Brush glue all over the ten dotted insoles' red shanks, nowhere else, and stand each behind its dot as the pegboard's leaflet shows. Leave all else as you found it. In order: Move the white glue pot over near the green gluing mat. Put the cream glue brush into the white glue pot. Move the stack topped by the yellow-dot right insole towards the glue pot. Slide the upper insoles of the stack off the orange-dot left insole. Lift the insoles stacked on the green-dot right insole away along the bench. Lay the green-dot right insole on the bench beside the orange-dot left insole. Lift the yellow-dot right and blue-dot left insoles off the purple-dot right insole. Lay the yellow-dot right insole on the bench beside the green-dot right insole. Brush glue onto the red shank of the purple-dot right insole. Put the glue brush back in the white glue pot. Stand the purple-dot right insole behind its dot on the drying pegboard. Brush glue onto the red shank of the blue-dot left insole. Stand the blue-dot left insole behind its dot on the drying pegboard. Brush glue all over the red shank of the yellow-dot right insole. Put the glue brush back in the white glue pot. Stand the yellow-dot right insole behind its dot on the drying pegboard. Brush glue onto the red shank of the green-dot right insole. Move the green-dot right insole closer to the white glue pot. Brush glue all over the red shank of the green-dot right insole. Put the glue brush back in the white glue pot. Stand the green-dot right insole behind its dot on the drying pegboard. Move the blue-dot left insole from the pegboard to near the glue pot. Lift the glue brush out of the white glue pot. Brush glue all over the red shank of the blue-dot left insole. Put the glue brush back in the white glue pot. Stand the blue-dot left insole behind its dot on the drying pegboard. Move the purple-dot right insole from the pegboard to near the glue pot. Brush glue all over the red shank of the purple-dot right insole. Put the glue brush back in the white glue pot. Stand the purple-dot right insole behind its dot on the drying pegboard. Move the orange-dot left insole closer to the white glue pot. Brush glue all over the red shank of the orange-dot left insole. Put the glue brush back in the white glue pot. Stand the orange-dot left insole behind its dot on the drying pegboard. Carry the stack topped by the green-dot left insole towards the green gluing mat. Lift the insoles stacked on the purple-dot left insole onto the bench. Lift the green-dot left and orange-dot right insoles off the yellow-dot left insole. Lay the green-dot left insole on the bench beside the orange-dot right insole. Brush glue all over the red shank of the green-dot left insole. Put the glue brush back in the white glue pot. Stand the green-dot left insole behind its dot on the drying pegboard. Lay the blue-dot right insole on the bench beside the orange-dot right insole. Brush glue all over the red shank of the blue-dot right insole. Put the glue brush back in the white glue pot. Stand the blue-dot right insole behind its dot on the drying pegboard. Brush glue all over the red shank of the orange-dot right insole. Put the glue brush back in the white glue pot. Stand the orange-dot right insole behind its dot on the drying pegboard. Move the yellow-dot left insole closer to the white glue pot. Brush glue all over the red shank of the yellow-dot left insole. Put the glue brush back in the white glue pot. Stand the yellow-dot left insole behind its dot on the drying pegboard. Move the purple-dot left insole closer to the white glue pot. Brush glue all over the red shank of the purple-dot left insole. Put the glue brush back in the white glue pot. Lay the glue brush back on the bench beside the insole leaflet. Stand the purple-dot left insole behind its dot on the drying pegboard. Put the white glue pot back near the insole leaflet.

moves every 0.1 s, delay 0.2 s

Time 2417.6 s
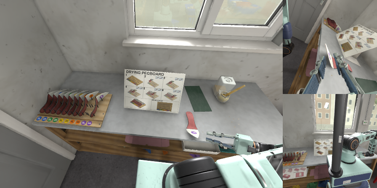C549 R608679317411527538504424564027e631583272 E506549

R481510507500501500500
R482507508
R484505507
R488504505
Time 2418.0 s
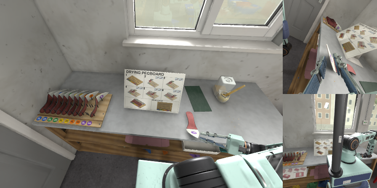C549 R600683319412527540505424564025e631583272 E506549

R494502503
hold
hold
R500500500500500500475
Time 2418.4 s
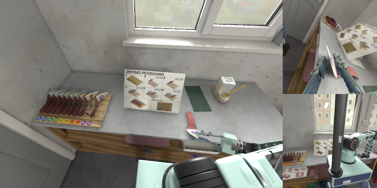C549 R595684321412527540506424564025e631583274 E506549

hold
hold
hold
hold
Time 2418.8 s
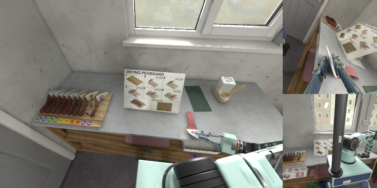C549 R595684321412527540506424564017e631583274 E506549

hold
hold
hold
R500494500
